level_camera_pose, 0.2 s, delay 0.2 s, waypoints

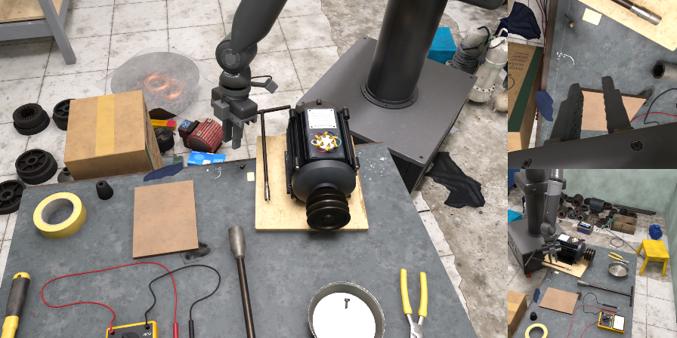R -63 730 672, -9 98 -20, 65 -9 -75, 24. Camera 871, -1 78 62, 100 1 0
R484682418491598480565491425024

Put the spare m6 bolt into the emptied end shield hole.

R487697422507600507580499440024
